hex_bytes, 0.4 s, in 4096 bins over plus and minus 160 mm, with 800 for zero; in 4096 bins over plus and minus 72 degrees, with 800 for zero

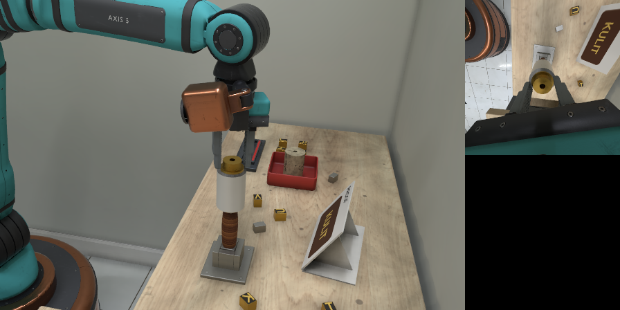R 12 375 702, -1 100 0, 99 1 16, 43. Camera 614, 2 46 89, 100 -3 0

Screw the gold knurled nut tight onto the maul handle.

7FC7FA8018057FE2B39D0
